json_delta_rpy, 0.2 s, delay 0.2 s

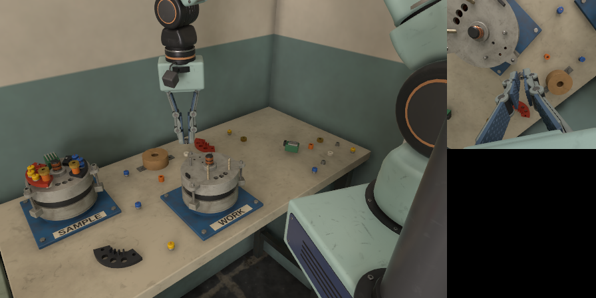R 481 235 139, 0 0 -100, 18 98 0, 10. Base. Camera -203 349 513, 82 -25 -52, -29 -96 0

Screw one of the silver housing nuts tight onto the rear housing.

{"arm": {"position": {"x": -9.9, "y": -0.1, "z": 1.7}, "rotation": {"roll": 0.0, "pitch": 0.0, "yaw": 19.2}, "grip": 0.00}}
